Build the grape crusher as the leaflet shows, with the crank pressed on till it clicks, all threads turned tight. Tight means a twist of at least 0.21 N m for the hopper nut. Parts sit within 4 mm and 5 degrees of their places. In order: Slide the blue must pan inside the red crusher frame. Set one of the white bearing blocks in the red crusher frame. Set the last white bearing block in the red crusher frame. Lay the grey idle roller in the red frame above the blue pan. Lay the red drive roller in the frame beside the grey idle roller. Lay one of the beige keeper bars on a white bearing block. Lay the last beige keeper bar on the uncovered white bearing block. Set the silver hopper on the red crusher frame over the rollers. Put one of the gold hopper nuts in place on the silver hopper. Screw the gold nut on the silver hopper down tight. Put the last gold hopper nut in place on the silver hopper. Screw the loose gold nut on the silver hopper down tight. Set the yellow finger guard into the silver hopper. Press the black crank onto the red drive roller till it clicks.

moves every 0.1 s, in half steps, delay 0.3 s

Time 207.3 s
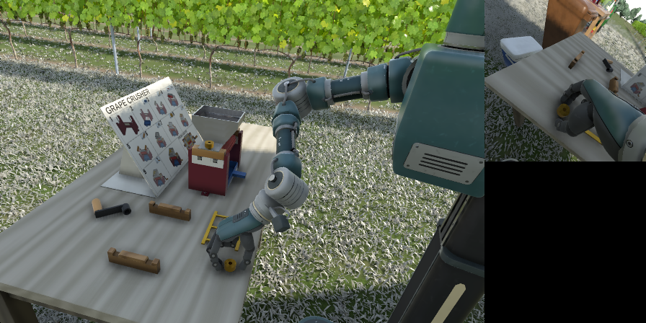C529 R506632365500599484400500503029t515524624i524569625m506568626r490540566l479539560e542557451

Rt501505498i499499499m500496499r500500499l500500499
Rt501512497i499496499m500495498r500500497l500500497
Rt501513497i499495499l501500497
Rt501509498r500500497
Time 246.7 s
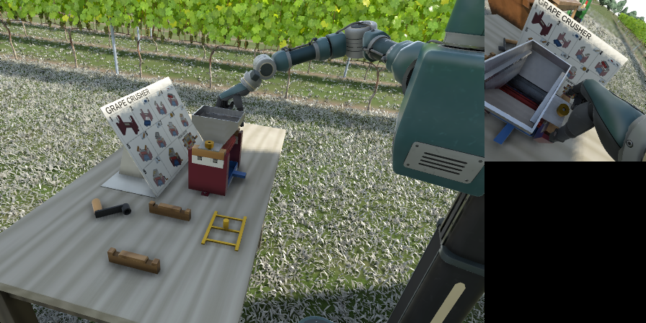C529 R495592488497599484401499514064t515493624i517600626m506543586r490540566l479539560e599518500

Rm501519500
Rm501510499
hold
hold
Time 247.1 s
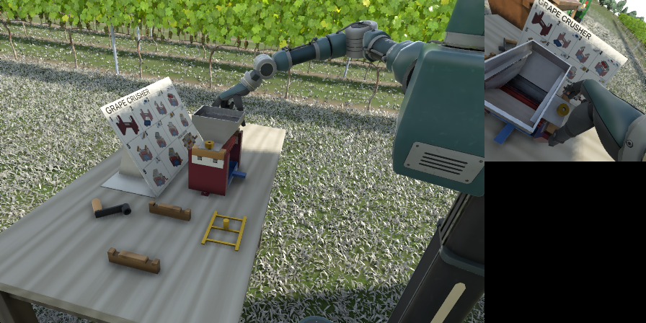C529 R495592488497599484401499514096t515488623i523606624m506599626r490540566l479539560e599518500

R500496498502498500500t500507502i500498501m500497500
R500496498502496500500t500513501i500492501m500491500
R499496496500494500500t500516501i500489501m500488500
R501498496500494500500t500512500i500488500m500488500
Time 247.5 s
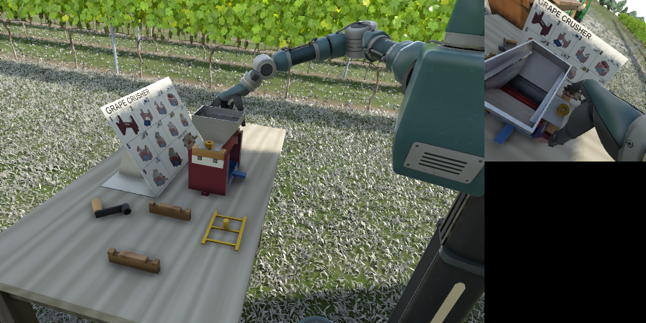C529 R495592488497599484401499514096t515488623i523606624m507606625r490540566l479539560e599518500

R502500498500492502500t499511500i500489500m500488500
R502500498500492502500t499512500i500489500m500488500
R502500498500490500500t500512500i500489500m500488500
R501500496500488500500t500510500i500489500m500488500
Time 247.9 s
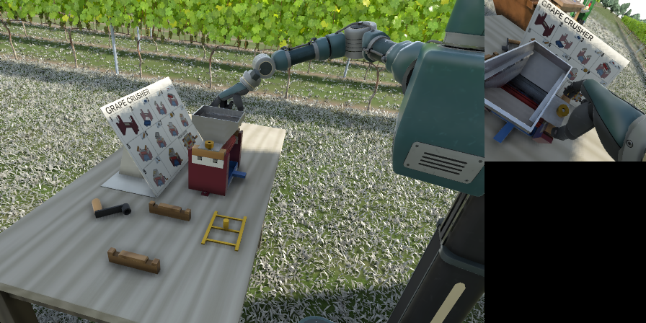C529 R495592488498599484400499510072t515505624i523592626m506592625r490540566l479539560e599519500

R501500496500488500500t500508500i500489500m500489500
R500498498502488500500t500502500i500499500m500499500
R502500498502486500500t500499500i500498500m500499500
R499500496500484500500t500499500i500498500m500499500
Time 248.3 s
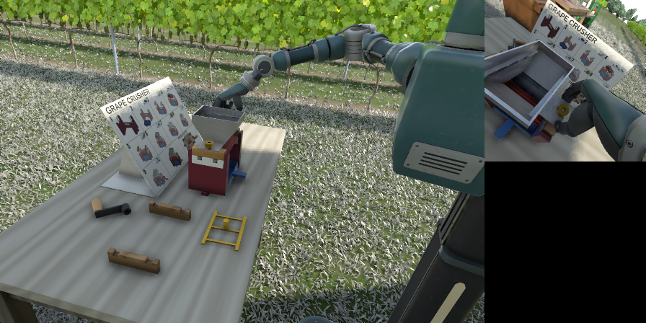C529 R495592488498599484400499502043t515519625i523577626m506576625r490540566l479539560e599521500

R502502498500482500500t501505499i500494499m500495499r500500499l500500499
R501500496500482500500t500502500i500497500m500498500r500500501l500499500
R502500498500484500500t500503500i500498500m500499500r500500501l501500500
R499500496500484500500t500508499i500496500m500497500r500500498l500500498
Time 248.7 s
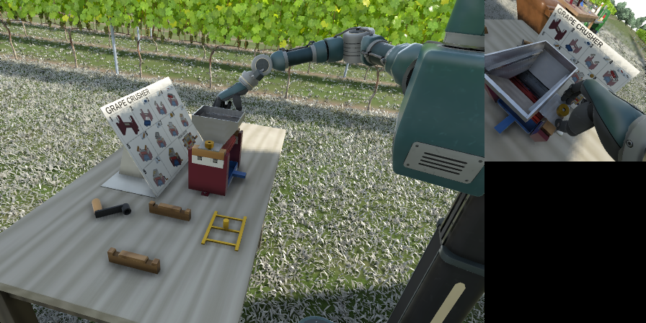C529 R494593488500599485400499491039t515520625i523573626m506573625r490540566l479539560e598524500

R499500496500482500500t500499500i501500500m500499500r500501500l500501500
R501500496500484500500t500498500r500500501l500500501
R502500498500490502500m500502500r500500501
Ri500501500
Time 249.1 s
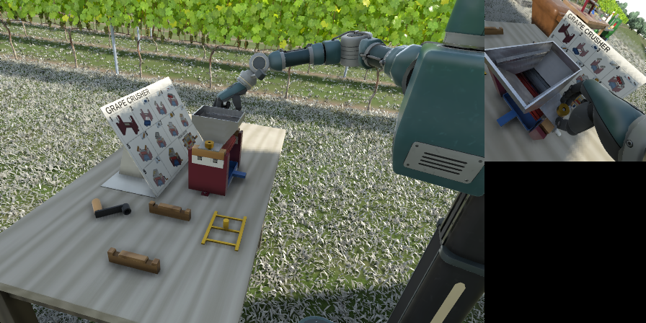C529 R494593488502599485402499478028t515526624i523569625m506570625r490540565l479539558e596526500

Rt500499500
hold
hold
hold
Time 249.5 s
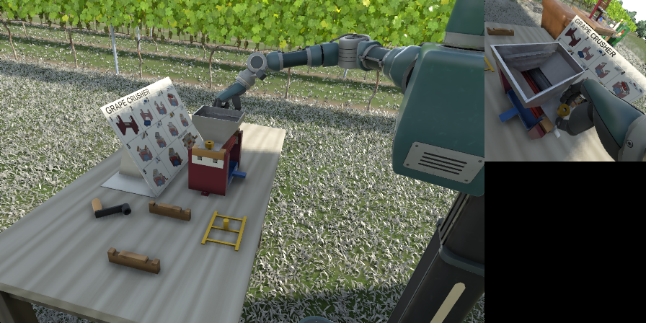C529 R494593488503599485404498472034t515522624i524571625m506572625r490540566l479539560e596527500

R502498498
R502498500
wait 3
Rt500505500i500494500m500495500
Rt500511500i500489500m500490500
Rt500511500i500487500m500489500
Ri499498499m500495500
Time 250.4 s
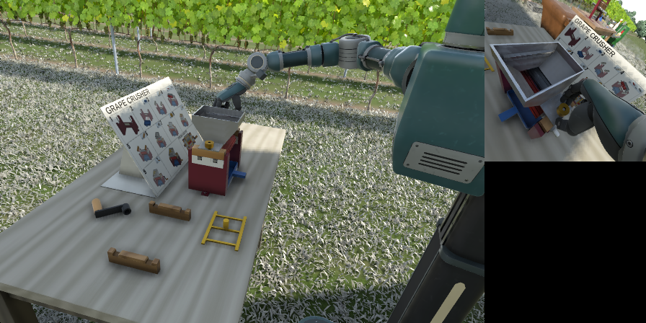C529 R495593489503599485404498472034t515522624i524571625m506572625r490540566l479539560e596527500

Rt501511496i498494497m499496497r500500499l500500499
Rt503525490i497488495m499490494r500500497l500500497
Rt504528487i497484494m499487493l501500497
Rt504527489r500500497
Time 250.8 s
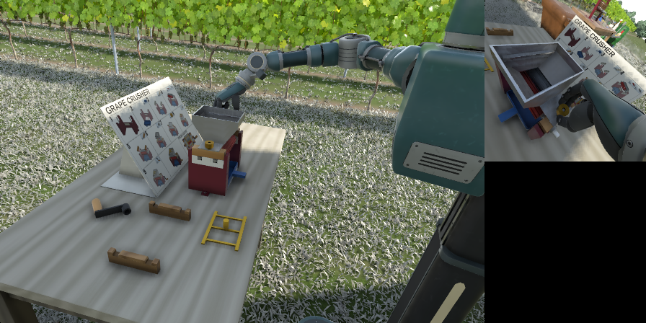C529 R494593488503599485404498472021t515529625i524565626m507565626r490540566l479539560e596527500

Rt504529488i497482494m500485494r500500497l501501497
Rt505530487
Ri497482493r500500497l500500498
Rr500501497l500500498
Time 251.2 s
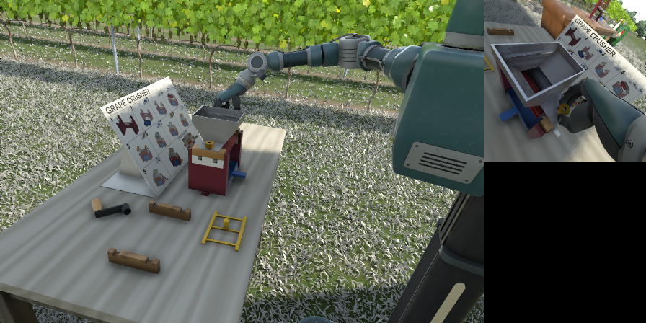C529 R495593488503599485404498472019t514531623i524564625m505565624r490540562l479539557e596527500

hold
R502498498500506498500
R502498498500518498500m500485493r500501498l500501498
R502498498502524500500e508478500
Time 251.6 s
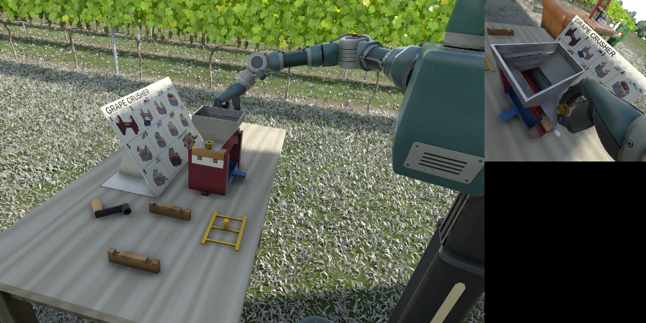C529 R495593488503599485404498472018t514531624i524564625m506565625r490541559l479540553e596527500

R504496497502526500500
R502498498500528500500t506531486r499501499l500501499
R502498498500528500500
R502498498500526500500
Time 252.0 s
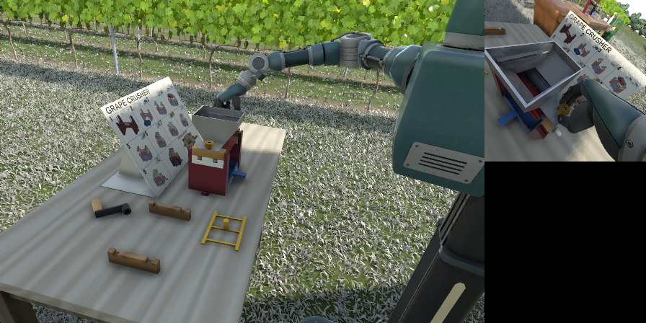C529 R495593488501599485401499484019t513531623i524564625m507565625r490542557l478541551e597524500

R502498498500526500500
R502498498500528500500t509531486r500501500
R502498498500528500500
R502498498500528500500
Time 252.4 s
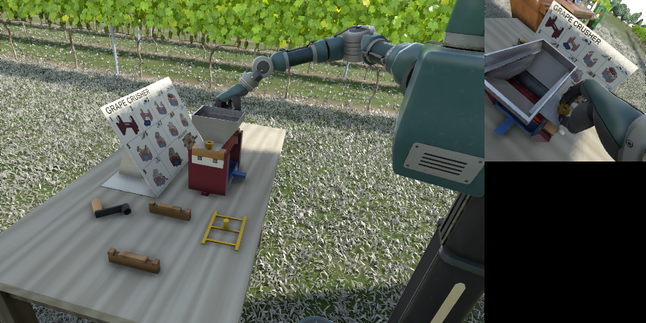C529 R495593488498599484400499504018t511531623i524564625m507565625r490542556l478542551e599520500

R502498498500528500500t511531487m498484493e500498500
R502498500500528500500
R502498500500528500500
R504498497500528500500
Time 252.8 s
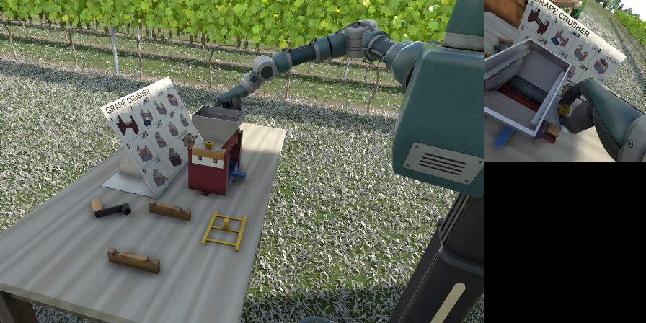C529 R495593488495599485403499523018t511531623i524564625m507565625r490543556l478542551e599517499

R504498497500528500500
R504498497500528500500
R504498497500528498500t511531486
R504498497500524498500
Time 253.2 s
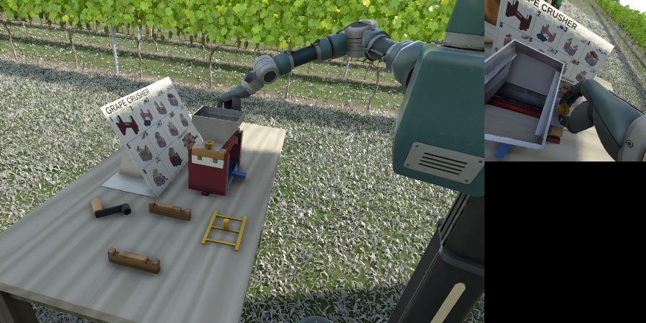C529 R495593488492599486409499542018t512531623i524564625m505564624r490543556l478542551e599518499

R502498498500518500500
R502498498500512500500
R504498497500510500500
R502498498500510500500t513531486
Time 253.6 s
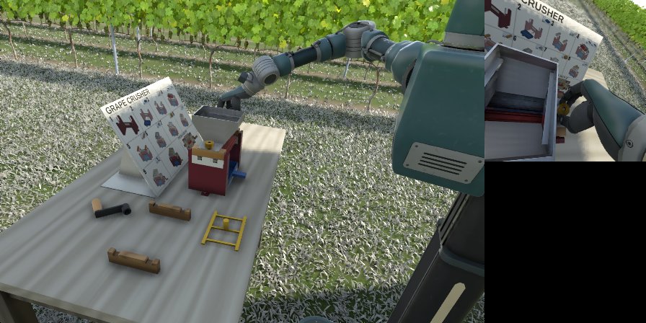C529 R495593488490599487418499557018t511532623i524564625m505565624r490543556l478542551e597518499

R502498498500510500500
R504498497500508500500
R502498498500506500500
hold
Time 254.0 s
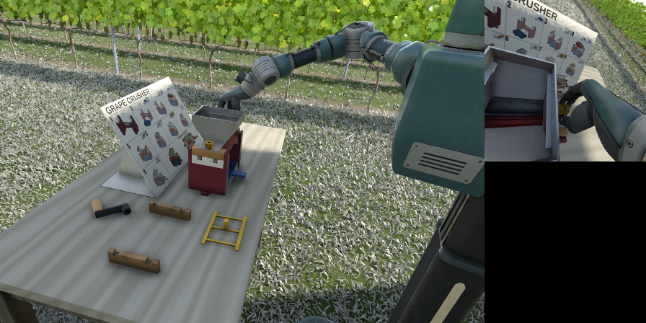C529 R495593488489599488421499562018t511532623i524564625m505565624r490543556l478542551e597518499

Rt514531485i497482493
hold
Rt508517495i498491497m500492497
R502500498t499500500i499500500m500499500
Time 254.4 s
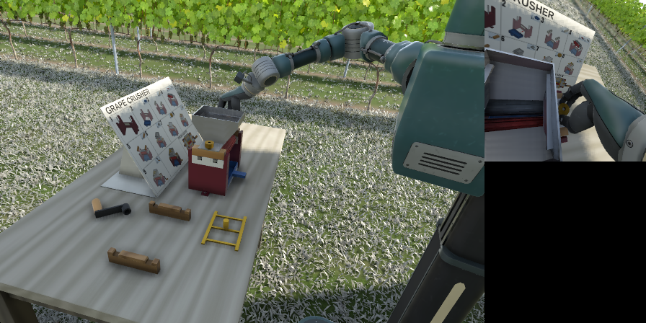C529 R495593488488599488423499564018t511532623i524564625m505565624r490543556l478542551e596519499

Rt500499500i500501500m500501500
R503500495t500499500i500501500m500502500
R503498495t501499500i500502500m500502500
R501496496t501498500i500502500m500502500
R502480498t502491501i499508500m500509500r500498503l500499503
R504454499t503491500i499508499r500499503e508476498
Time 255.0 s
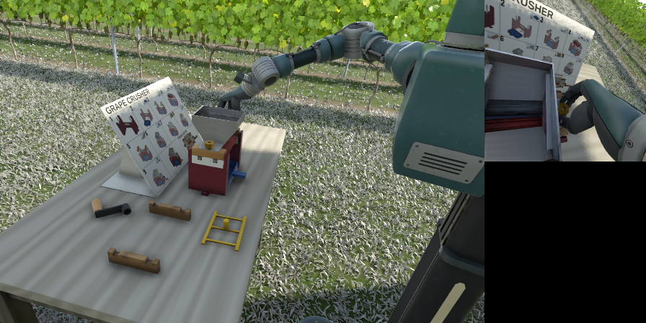C529 R495593488488599488424499564023t510529623i524567626m505567625r490543556l478542551e596519499

R506426501t503493501i500504500m501505501r500498506l501498506
R511406502500498498500m501499500r500500504
R526418497502488498500r500500504l500500503
R551456487505476497500m500499500r500500502l500500502
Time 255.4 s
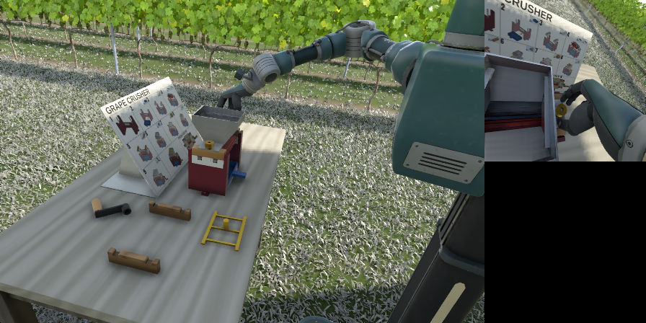C529 R495587489488599488424499565039t513521624i523574625m505575625r490542559l478541553e599514499

R570496483507466496500r500500502
R576516480507462496500e575514505
R575526478507462494500r500500501l501500501
R573528477507462494500r500499501
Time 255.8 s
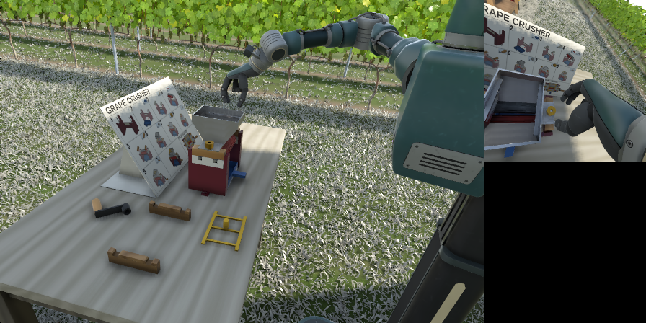C529 R503574488491599490417498555040t514519625i524574626m506574625r490541564l478540558e610513500

R573528477507462496500
R573528477507464496500r500499501
R570528473507464496500
R563528471507462496500
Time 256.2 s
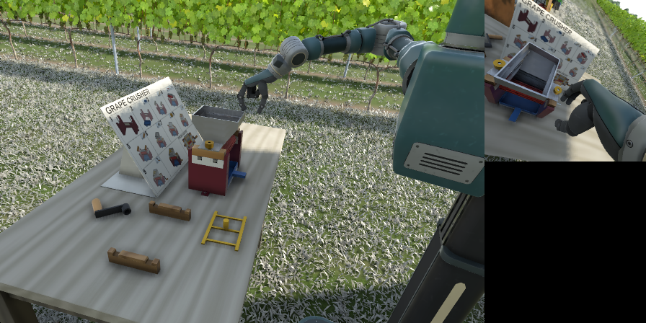C529 R519579484497600493405499530040t514519625i524574626m506574625r490541565l479539559e626517500

R554526466509462496500
R545522462510462498500
R529520451510464500500
R508516441513464501500
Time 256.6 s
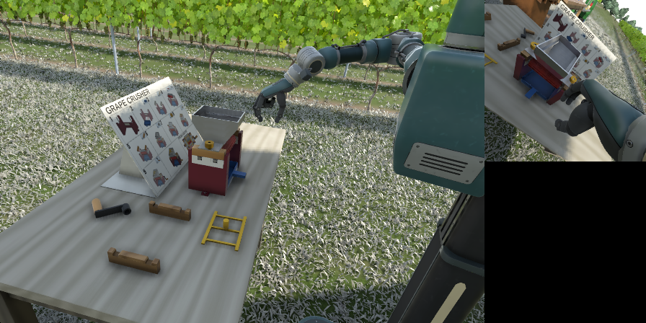C529 R533585479500600499400500503040t514519625i524574626m506574625r490540566l479539559e638523498

R488510433513464503500
R476504432511464506500
R472500434509464506500
R471494439509464506500
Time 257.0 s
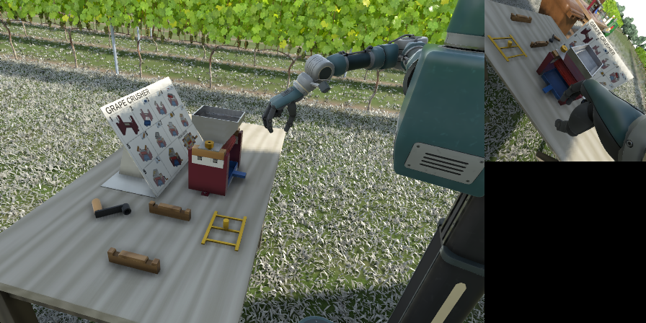C529 R538589469499600508403501476040t514519625i524574626m506574625r490540566l479539559e637523498

R471494439509464506500
R471496439507462507500
R468504433507462507500
R465514428507464507500e418486501
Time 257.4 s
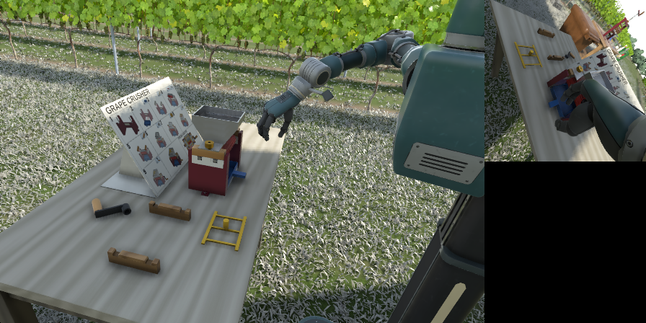C529 R532589456492599514413499451040t514519625i524574626m506574625r490540566l479539559e624520501

R463524420508464507500e407490497
R462534414506464509500e402506490
R463542410506464509500
R462546408504464509500
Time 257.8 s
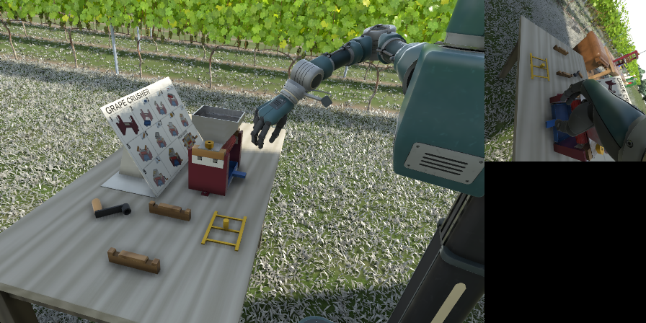C529 R524591442483597516429499429040t514519625i524574626m506574625r490540566l479539559e606518501

R462548408504466509500
R464552407504468507500
R466550413504468507500
R467544421504470507500
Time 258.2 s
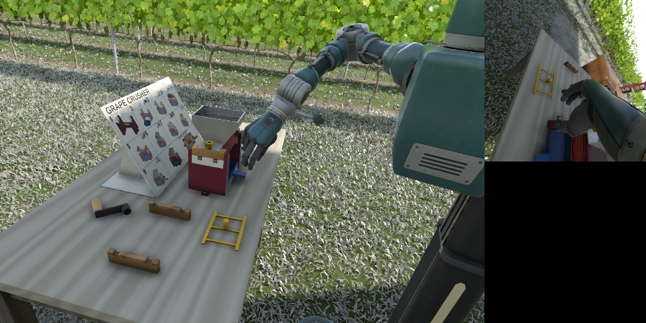C529 R515600423473595514451499413040t514519625i524574626m506574625r490540566l479539559e584524496

R472538432504476507500
R478532441503480505500e443516461
R484526454501484504500e457508468
R487518466501488504500e468506474
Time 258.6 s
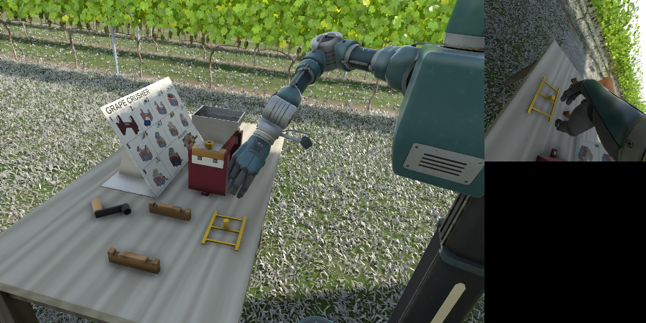C529 R508610406466593510472500404040t514519625i524574626m506574625r490540566l479539559e567530487

R494510479e483504485
R498504490500498502500e493500493
Re498498498
hold
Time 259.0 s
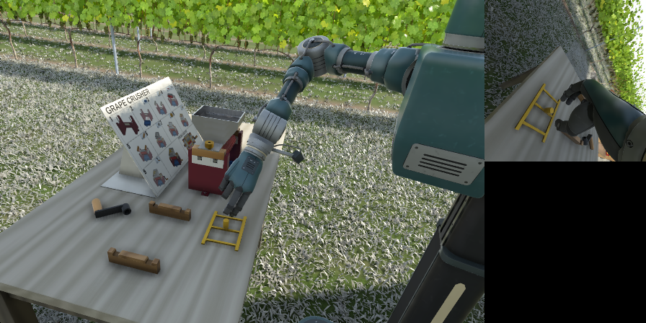C529 R504615397462592507482500402040t514519625i524574626m506574625r490540566l479539559e559532481

hold
hold
R498520498
R496542499500498500500
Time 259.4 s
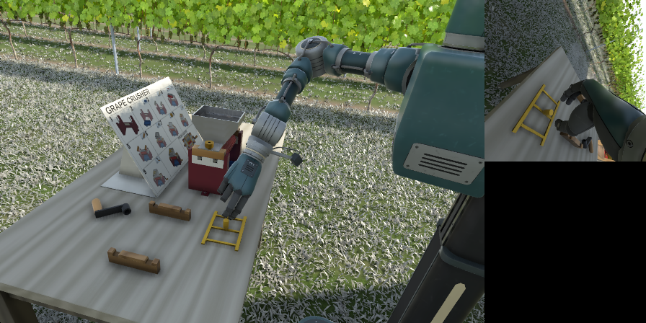C529 R504616397462592507482500402040t514519625i524574626m506574625r490540566l479539559e559532481

R496552501
R494548499
R496540499
R498528498
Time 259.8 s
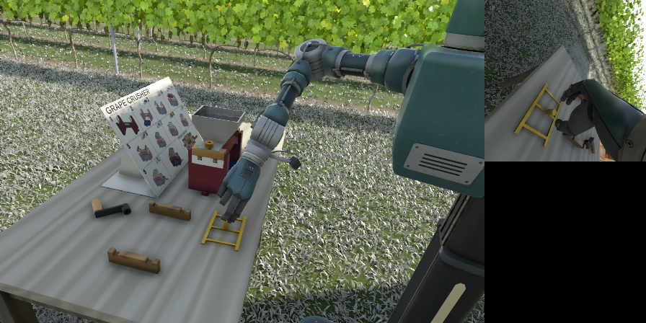C529 R503621397462592507483500401040t514519625i524574626m506574625r490540566l479539559e558536480

R500514498
R502504498
hold
hold
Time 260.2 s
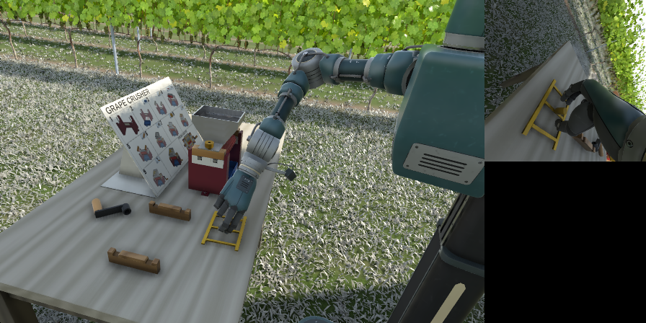C529 R502629397462592506483500401040t514519625i524574626m506574625r490540566l479539559e558541479

Rt501506500i500494500m500495500
hold
Rt500505500i500494500m500495500
Rt500505500i500494500m500495500
Rt500505500i500494500m500495500
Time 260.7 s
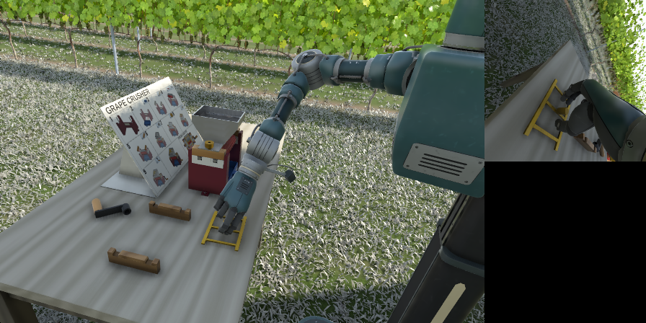C529 R502629397462592506483500401034t515522625i524571626m506571625r490540566l479539559e558541479

Rt500505500i500494500m500495500
Rt500505500i500494500m500495500
Rt500505500i500494500m500495500
Rt500505500i500494500m500495500
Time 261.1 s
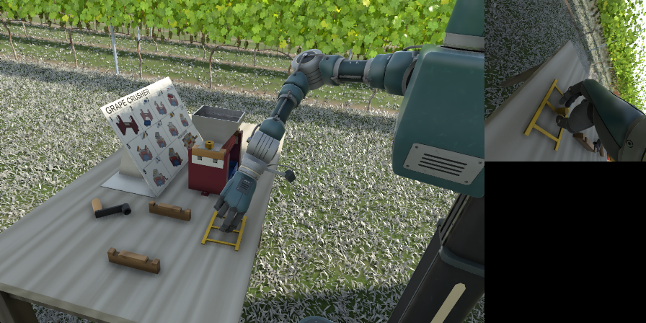C529 R502629397462592506483500401021t515529625i524563626m506565625r490540566l479539559e558541479

Rt500505500i500493500m500495500
Rt500500499i499499499m500494499
Rt500506498i499497498m500498498
Rt501511497i499496498m500497498r500501498l500500498
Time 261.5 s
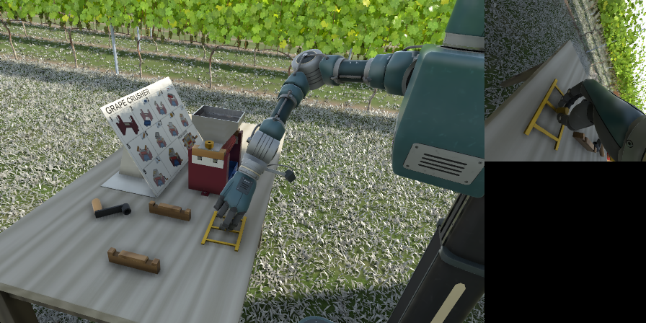C529 R502629397462592506483500401011t515533625i524557626m506559626r490540566l479539559e558541479

Rt501512497m500498499r500500497
Rt501510497m500497498r500500497l501500497
Rm500496498r500500497
Ri498495498r500500497l501501498
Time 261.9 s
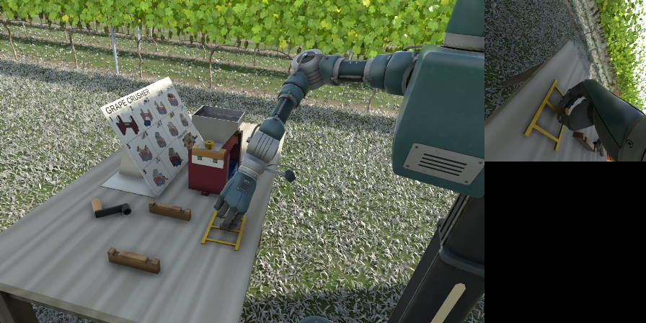C529 R502629397462592506483500401009t515534625i524556626m506559625r490541565l479539558e558541479

Rr500500497l500500498
hold
R502484498r500501497l500500498
R502458498502502500500
R500428498500508500500
